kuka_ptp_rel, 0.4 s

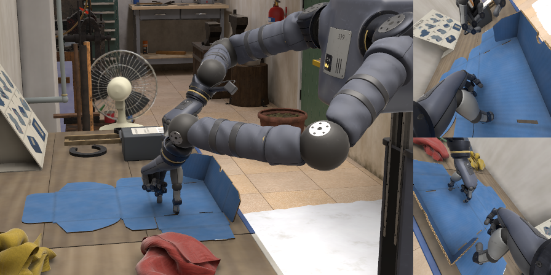R joints 63 50 -81 123 39 -63 54, 479 -112 909, 3 3 -100, 90 43 4, 29, tips 16 16 107, 16 78 107, 6 43 73, -10 40 64, -21 39 58. L joints 53 31 -66 85 74 -56 -27, 550 56 837, 1 0 -100, -34 94 -1, 44, tips 14 -4 124, 16 -83 125, 6 -43 73, -9 -41 64, -21 -40 58. Torso joints 709. Base. Camera 817 1547 1372, -23 -94 -24, -97 24 0

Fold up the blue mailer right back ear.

R: PTP_REL {A1 3.95, A2 3.51, A3 -2.49, A4 -9.41, A5 19.95, A6 15.94, A7 -30.02}
R: SET_middle({middle_x 0.0, middle_y -0.2, middle_z 1.5})
R: SET_ring({ring_x 0.2, ring_y 1.1, ring_z 0.9})
R: SET_little({little_x -0.3, little_y -0.2, little_z 1.6})
L: GRIP(48.5)
